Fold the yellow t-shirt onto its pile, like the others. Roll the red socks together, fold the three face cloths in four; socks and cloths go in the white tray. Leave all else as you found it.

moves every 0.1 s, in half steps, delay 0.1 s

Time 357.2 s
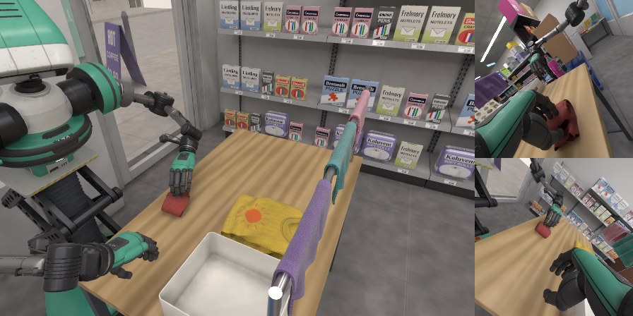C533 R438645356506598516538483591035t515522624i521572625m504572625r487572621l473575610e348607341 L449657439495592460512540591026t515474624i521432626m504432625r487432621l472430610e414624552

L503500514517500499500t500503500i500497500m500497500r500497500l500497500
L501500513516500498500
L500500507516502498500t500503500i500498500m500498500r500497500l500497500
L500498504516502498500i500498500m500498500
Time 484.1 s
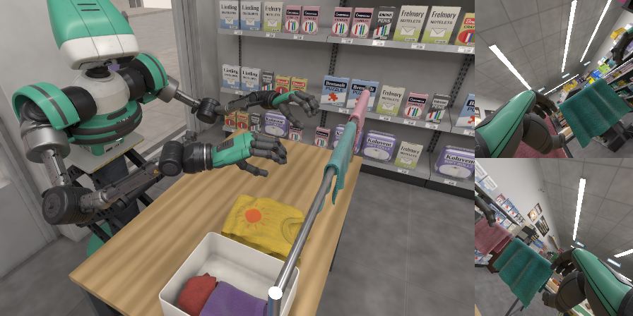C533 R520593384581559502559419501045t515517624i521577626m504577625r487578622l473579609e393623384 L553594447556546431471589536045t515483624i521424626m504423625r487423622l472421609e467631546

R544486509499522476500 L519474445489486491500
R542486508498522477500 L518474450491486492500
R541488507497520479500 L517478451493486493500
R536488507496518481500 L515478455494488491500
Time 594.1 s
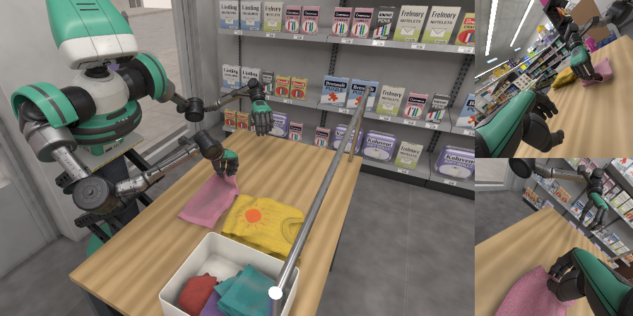C533 R485656458501600502544498590000t516541623i521556625m504556625r487551622l473554609e404626397 L522638507505591458489542590032t515477624i521430625m504429625r488428621l472427609e448640569

R504522512493500503500
R504520512493500503500
R504516512494500501500
R503512509
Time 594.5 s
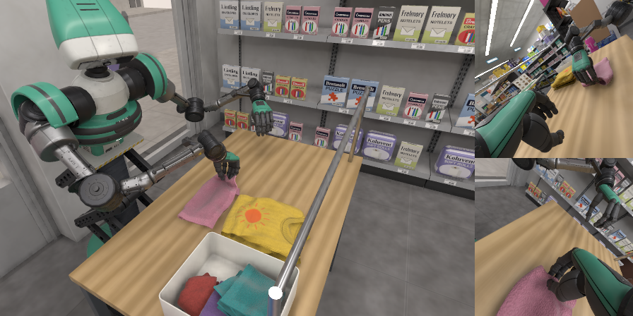C533 R486660461498600497544503590000t516541623i521556625m504556625r487551622l473554609e407626399 L522638507505591458489542590032t515477624i521430625m504429625r488428621l472427609e448640569

R503506509t500504499i499496499r500502500l499501500
R503502507499500502500t499497500i499501500m500502500r500507500l500505500
R503500507t499493501i500504500m500504500l501506500
R503500507i500504501m500504501r500508500l501506500
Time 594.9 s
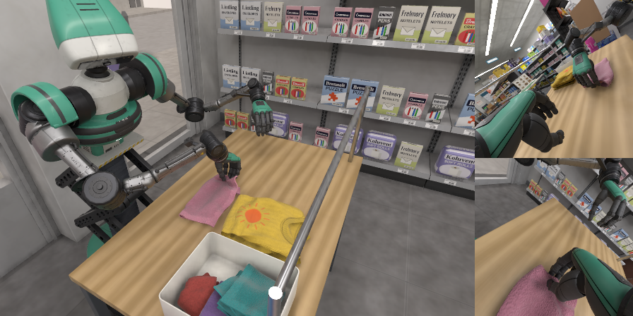C533 R487662462498600495544505590001t516540623i521556625m504556625r487553622l472555609e408626401 L522638507505591458489542590032t515477624i521430625m504429625r488428621l472427609e448640569

R503500507t500491502i500507501m500506501r500508500l500506500
R503500507t500496501i500504501r500505500l499506500
R501500506t500494500i500506500m500506500r500506500l499507500
R502500504t500499500i500501500m500501500r500501500l499503500
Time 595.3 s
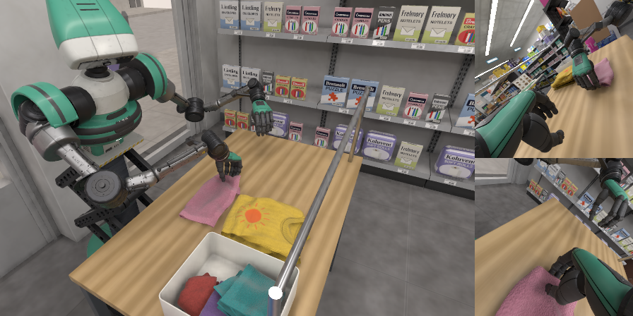C533 R487662464497600495544505590016t515531625i521562626m504562626r487563622l473563609e409626402 L522638507505591458489542590032t515477624i521430625m504429625r488428621l472427609e448640569

R501500503t500494500i500505500m500506500r500506500l500506500
Rt500495500i500504500l500505500
hold
hold
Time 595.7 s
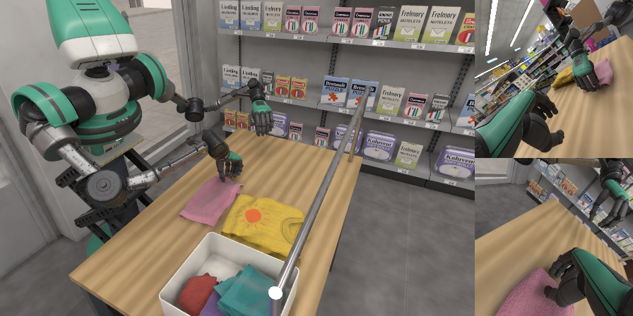C533 R488662464497600495544505590026t515526625i521567626m504568626r487568622l473570610e409626403 L522638507505591458489542590032t515477624i521430625m504429625r488428621l472427609e448640569

Ri500501500
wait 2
R500490500
R500480500
R498466499
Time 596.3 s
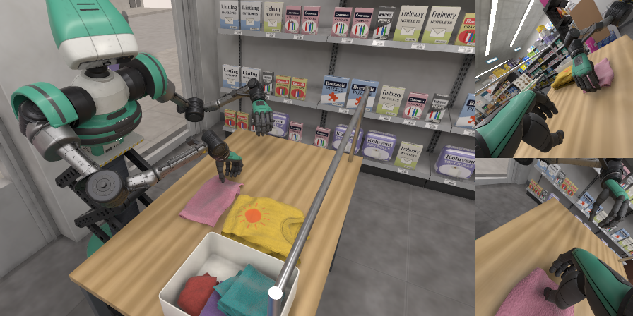C533 R487662464497600495544506590029t515525624i521569626m504569626r487569622l473571610e409626403 L522638507505591458489542590032t515477624i521430625m504429625r488428621l472427609e448640569

R498458496
R496458495
R496468495
R494478491500502500500
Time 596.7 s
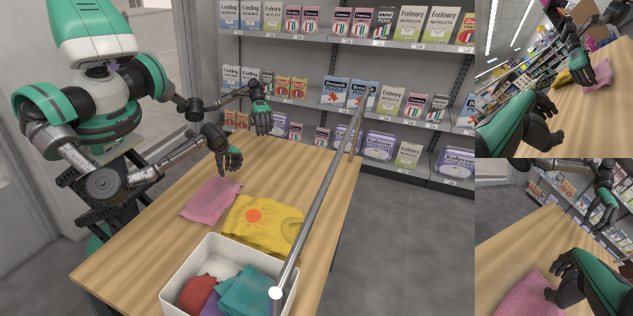C533 R487655464498600495544505590029t515525624i521569626m504569626r487569622l473571610e410623402 L522638507505591458489542590032t515477624i521430625m504429625r488428621l472427609e448640569

R491484487501506498500
R488488482501512498500
R484490478503514499500
R481490471503520499500
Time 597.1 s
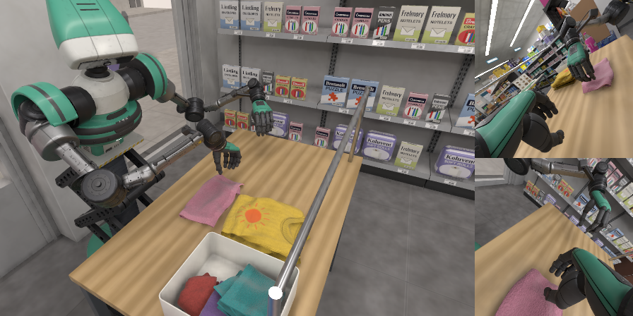C533 R486651461498600496547505588029t515525624i521569626m504569626r487569622l473571610e409623399 L522638507505591458489542590032t515477624i521430625m504429625r488428621l472427609e448640569

R477492466503524499500
R473492464501526498500e461504461 L497500498
R473494461501528498500i500499500m500499500 L495500497502498501500i500499500
R471494460504532498500 L491500492503494499500i500500501
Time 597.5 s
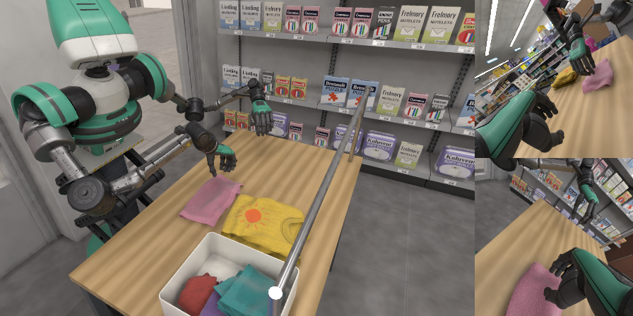C533 R481649455499600498561503579029t515525624i521569626m504569626r487569622l473571610e402624392 L522638507505591458489542590032t515477624i521430625m504429625r488428621l472427609e447640569

R469494459504534498500 L486500489503492499500
R468494458502534497500 L482502484504492500500i500501500
R469496459502534497500 L480502480504490500500t500501500r500501500
R470498462502532497500 L476504478504488500500t500500501m500501500
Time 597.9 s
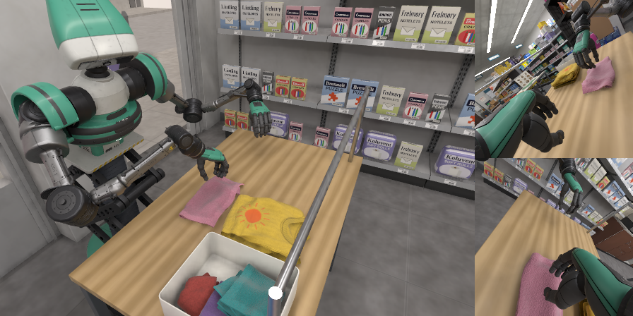C533 R475648447500600500577500563029t515525624i521568626m504568626r487569622l473571610e392626385 L520638505507592460485540590033t515477624i521430626m504429625r488428621l472427609e445641570

R472498463502532497500t500501500r500499500l500499500 L473504475506488502500
R474498467501530498500 L471504474506486502500t500499500
R475498469501530498500 L469504471506486502500t500498500i500501500l500501500
R477500473501528498500 L468504468506484502500t500499500i501500500
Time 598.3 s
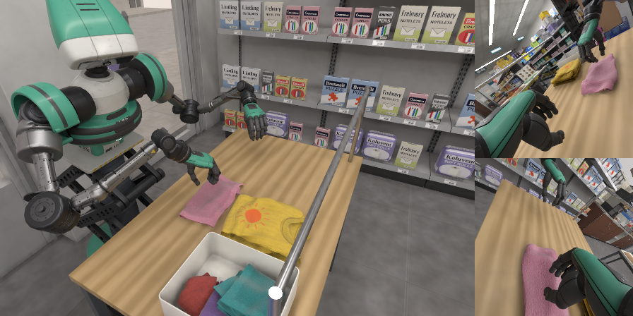C533 R470648439503600501590497544028t515525624i521568626m504568626r487569622l473571610e382627380 L515639500509593465477537590032t515477625i521430625m504430625r488429621l472427609e441643571

R477502473502528497500 L467506467506484502500i501500500
R479504474500528496500 L466506468506484502500i500499500
R477508473500530496500 L466506468505484503500i499500500
R476510475500532496500 L467504467507484504500
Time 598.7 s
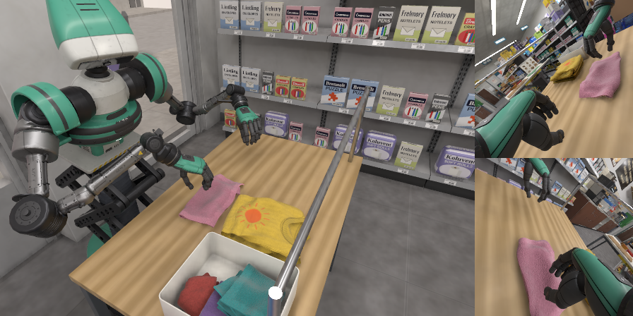C533 R465648434506600501597494525028t515525624i521568626m504568626r487569622l473571610e374628378 L508641494512595470466532588031t515476625i522430625m504430625r488429621l472428609e437645572

R476510475500532496500 L467506467507486504500
R477510476500532496500 L467506469506486502500
R479512477499530497500 L469506471506488502500m500501500r500501500e491512487
R480512480499528497500 L469506471505488503500e495512485
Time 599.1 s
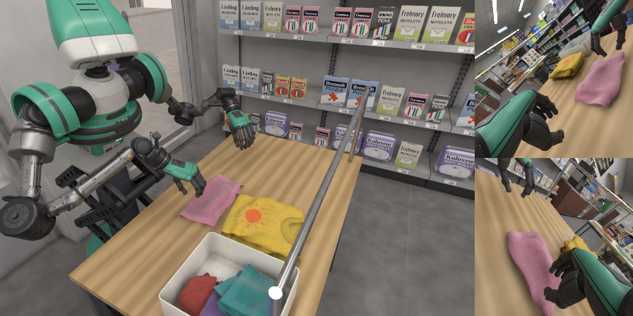C533 R461650428509600500600491503028t515525624i521568626m504568626r487569622l473571610e367629377 L502642488512596476456527586031t515476625i521430625m504430625r488429621l472428609e435646571

R480512483499526497500 L468506468505488503500
R484512485499524497500 L465510466505486503500
R487508487499518497500 L463510462505486503500
R492506490498514499500 L459512460505486503500
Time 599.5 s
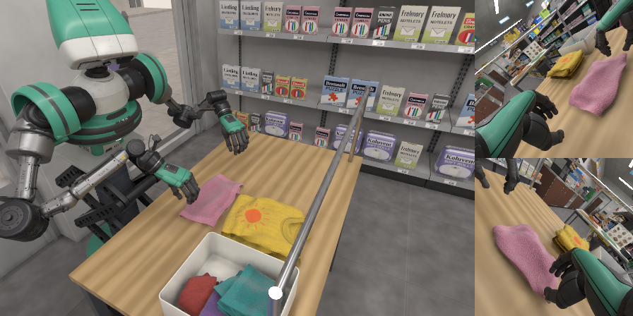C533 R457653425511599498598489484028t515525624i521568626m504568626r487569622l473571610e363630377 L495644482512597480448523582030t515476625i521430625m504431625r488430621l472428609e435648568

R494504494498508499500 L459512460505486503500t500499500i500501500l500501500
R498502499500504500500 L458514461505486503500
R498500499e500494496 L458512461505486503500
L459512460504486505500
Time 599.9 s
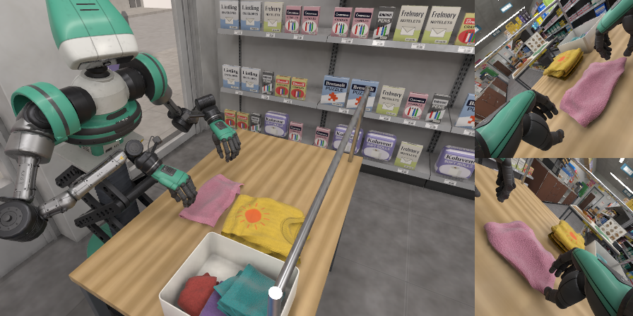C533 R455654423512599497597488478028t515525624i521568626m504568626r487569622l473571610e361631378 L487647474512598485439519577029t515475625i521431625m504431625r488430621l472428609e435651563

L463512462504488505500
L465512466502488504500
L467510469503490502500
L472508473503492502500
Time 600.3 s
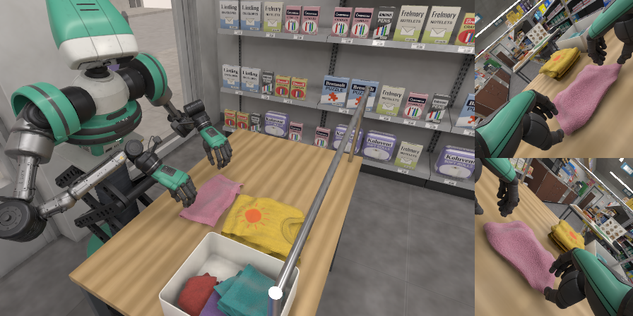C533 R455654423512599497597488477028t515525624i521568626m504568626r487569622l473571610e362630377 L479650466510599489432515572029t515475625i521431625m504431625r488430621l472429609e434654555

L476508478503492502500m500501500r500501500
L484506485
L489504491
L496500495499498502500
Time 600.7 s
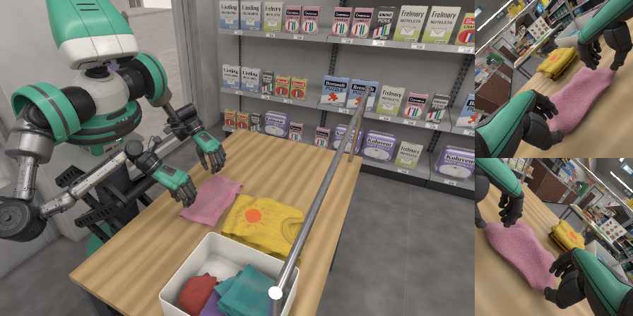C533 R455654423512599497597488477028t515525624i521568626m504568626r487569622l473571610e362630377 L474651462509599492428513568029t515475625i521431625m504432625r488431621l472429609e434655550

hold
L500498500500500500500
hold
hold
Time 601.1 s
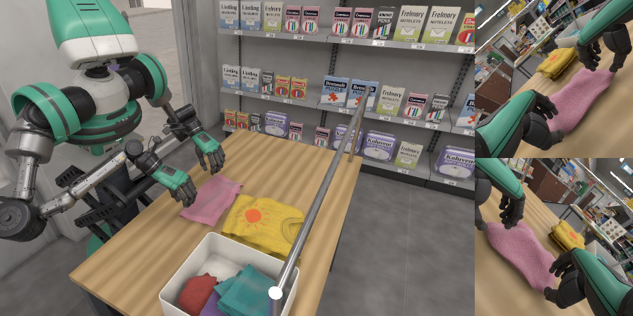C533 R455654423512599497597488477028t515525624i521568626m504568626r487569622l473571610e362630377 L474651461509599491427512568029t515475625i521431625m504432625r488431621l472429609e434656549

R499502502 L499504502
R501506503 L501508503
R501514503 L502514504
R501518503 L506518506
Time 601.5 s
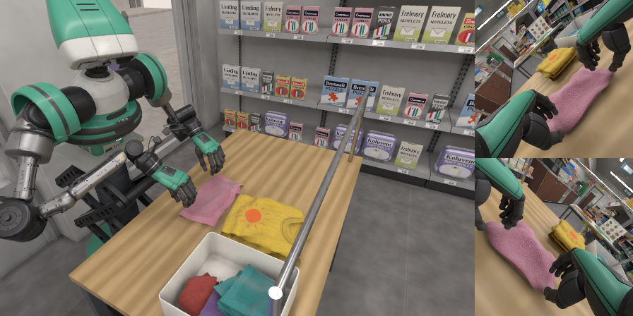C533 R455654423512599497597488477028t515525624i521568626m504568626r487569622l473571610e361630377 L474652461509599491428512568029t515475625i521431625m504432625r488431621l472429609e433656550

R501522503 L505524508
R502524504 L505526508
R502528504 L505528508
R501528506 L506528509
